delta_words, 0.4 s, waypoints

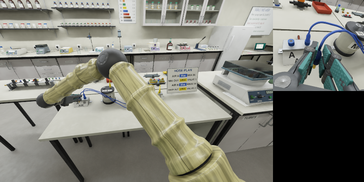R -454 472 656, 23 51 83, 96 0 -27, 14. Base. Head -20 32. Camera 600, 0 53 85, 100 0 0

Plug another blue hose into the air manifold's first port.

R left 51 up 11 away 41 tipaway 18 ccw 16 tipright 2 close 14 B500500500 E500500
